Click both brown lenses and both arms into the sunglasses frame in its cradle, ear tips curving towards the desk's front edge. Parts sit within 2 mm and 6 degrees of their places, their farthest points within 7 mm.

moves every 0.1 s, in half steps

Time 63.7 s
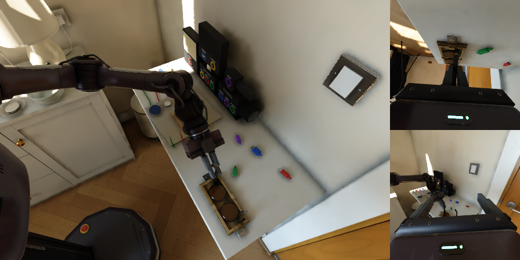C555 R512581243530511595595488471110e430616165 L514650311536565433587501548011e416605375

L498508502
L496512502
L496516502
L496522500
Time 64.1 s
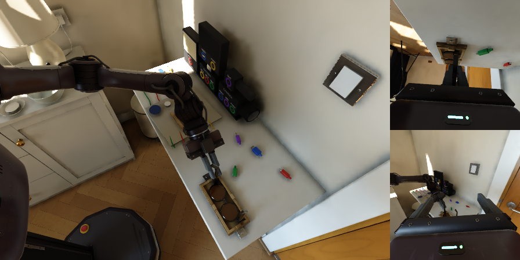C555 R511581243530511595595487471110e430616165 L514651311537564432588501548011e416606375

L496526500
L498528500
L498530500
hold
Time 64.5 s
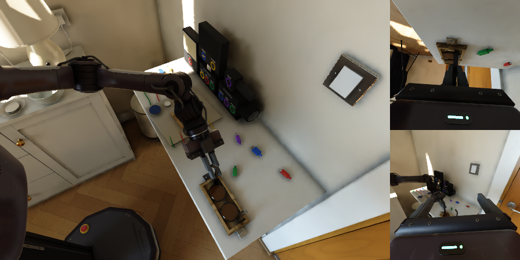C555 R511581243530511595595487471110e430616165 L514651311537563432588500548011e416606375

hold
L496522502
L496514500
L496506500
L496500500502500502500
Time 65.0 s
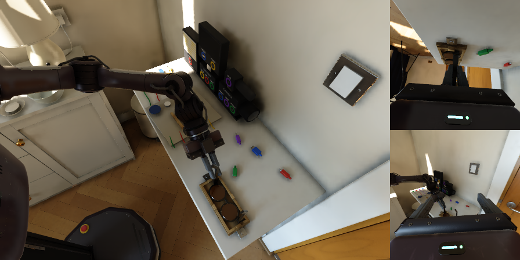C555 R512581243530511595595488471110e430616165 L514651311537564432588501548011e416606375

L496496500
L496492500
hold
hold
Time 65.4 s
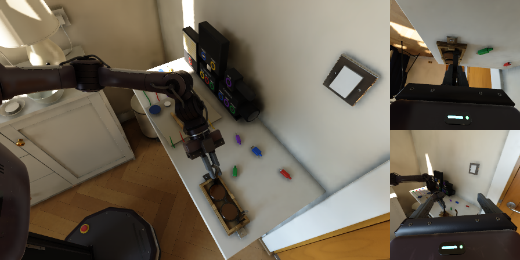C555 R512581243530511595595488471110e430616165 L514650311536565433588501548011e416605375

hold
hold
L498500502
L498504502500500500520
L496504500
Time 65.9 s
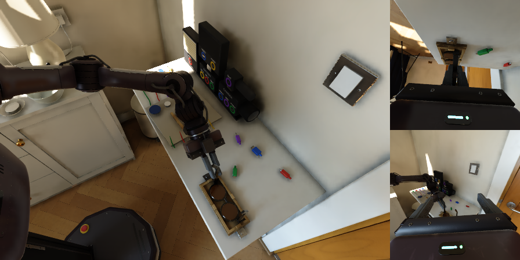C555 R512581243530511595595488471110e430616165 L514651311536564433588501548011e416605375

hold
hold
hold
hold
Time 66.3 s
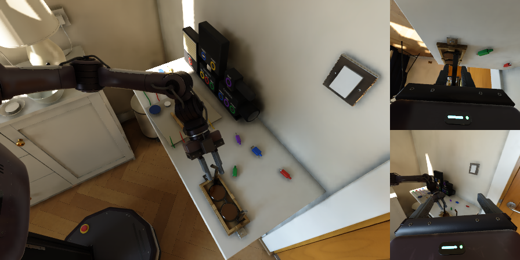C555 R512581243530511595595488471110e430616165 L514651311536565433588501548031e416606375

L496498502
L491496513
L484492527
L471484548
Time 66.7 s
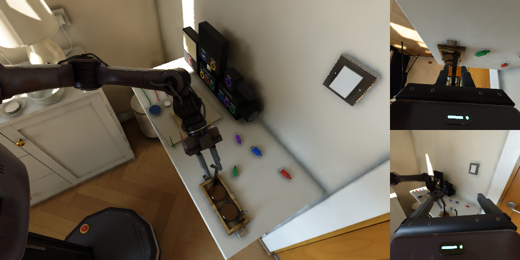C555 R512581243530511595595488471110e430616165 L512650315536565433588501548031e414605377

L462472562
L460456570
L462444566498500500540
L467446556
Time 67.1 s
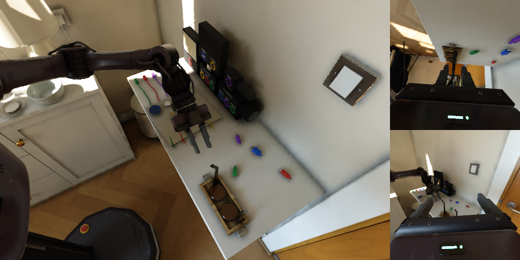C555 R512581244530511595595488471110e430616165 L504640330537564433587501549031e406602385

L472458544500502500500
L480472531
L487482521
L491492511
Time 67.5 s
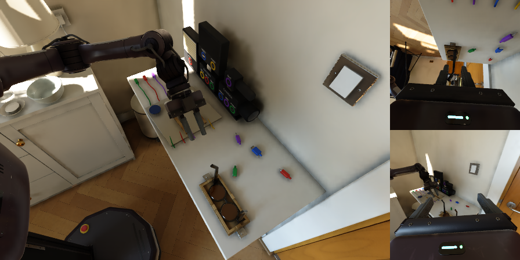C555 R512581243530511595595488471110e430616165 L501635337536564432588501548031e402598389

hold
hold
hold
hold
